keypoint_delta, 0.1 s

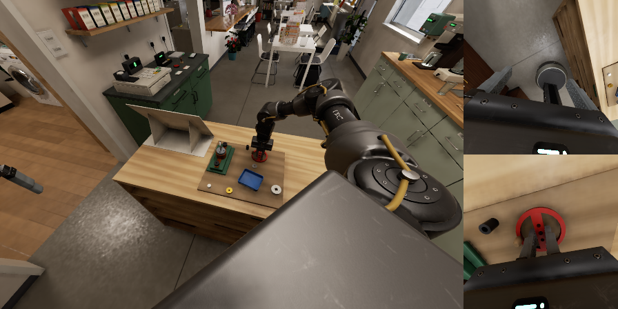R 163 687 584, 0 100 0, 96 0 -27, 18. L -542 352 154, 0 100 0, 82 0 57, 110. Head -35 49. Camera 712, 0 76 65, 100 0 0

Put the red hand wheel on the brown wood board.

R500500499483500505517500495 L500500500
